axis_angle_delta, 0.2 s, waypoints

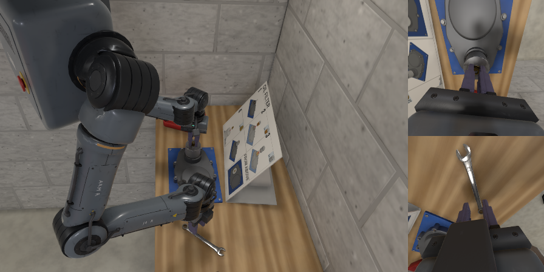R 232 -264 902, 0 0 -100, -97 -23 0, 30. L 408 11 966, 0 0 -100, -72 69 0, 12. Base. Camera -156 -711 1879, 47 55 -69, 80 -59 7

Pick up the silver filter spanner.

right position: 0.1 -1.3 -0.2; rotation: 0.00 0.00 1.00 2.5
left position: 0.0 -0.1 0.0; rotation: 0.00 0.00 -1.00 13.5; gripper: 0.0
base: 0.0 0.0 0.0
